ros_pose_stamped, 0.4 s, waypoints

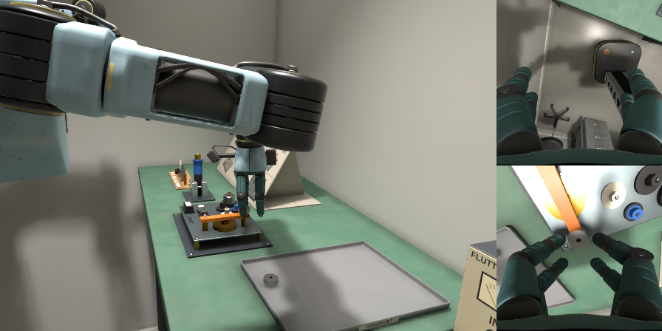R 472 -72 77, 4 -3 -100, 64 77 0, 31, tips 18 -24 131, 19 24 131, -19 23 131, -19 -23 131. L 281 382 273, 0 0 -100, 0 -100 0, 112, tips 19 66 131, 19 -66 131, -19 -66 131, -19 66 131. Base. Camera 11 -693 373, 57 78 -26, 81 -58 2
right_pose: {position: {x: 0.4721, y: -0.0723, z: 0.0770}, orientation: {x: 0.338, y: 0.941, z: -0.007, w: 0.025}}
right_gripper: {position: 0.0314}
right_thumb: {thumb_x: 0.0182, thumb_y: -0.0240, thumb_z: 0.1312}
right_index: {index_x: 0.0186, index_y: 0.0237, index_z: 0.1309}
right_middle: {middle_x: -0.0186, middle_y: 0.0231, middle_z: 0.1307}
right_ring: {ring_x: -0.0186, ring_y: -0.0232, ring_z: 0.1308}
left_pose: {position: {x: 0.2813, y: 0.3824, z: 0.2732}, orientation: {x: 1.000, y: 0.001, z: -0.001, w: 0.001}}
left_gripper: {position: 0.1117}
left_thumb: {thumb_x: 0.0186, thumb_y: 0.0661, thumb_z: 0.1310}
left_index: {index_x: 0.0186, index_y: -0.0661, index_z: 0.1310}
left_middle: {middle_x: -0.0186, middle_y: -0.0661, middle_z: 0.1310}
left_ring: {ring_x: -0.0186, ring_y: 0.0661, ring_z: 0.1310}
base: {forward: 0.0000, left: 0.0000, turn_left: 0.000}

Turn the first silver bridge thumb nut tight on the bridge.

right_pose: {position: {x: 0.4720, y: -0.0722, z: 0.0769}, orientation: {x: 0.335, y: 0.942, z: -0.007, w: 0.025}}
right_gripper: {position: 0.0168}
right_thumb: {thumb_x: 0.0182, thumb_y: -0.0190, thumb_z: 0.1312}
right_index: {index_x: 0.0186, index_y: 0.0137, index_z: 0.1309}
right_middle: {middle_x: -0.0186, middle_y: 0.0191, middle_z: 0.1307}
right_ring: {ring_x: -0.0186, ring_y: -0.0192, ring_z: 0.1308}
left_pose: {position: {x: 0.2814, y: 0.3825, z: 0.2731}, orientation: {x: 1.000, y: 0.001, z: 0.000, w: 0.000}}
base: {forward: 0.0005, left: -0.0001, turn_left: 0.000}
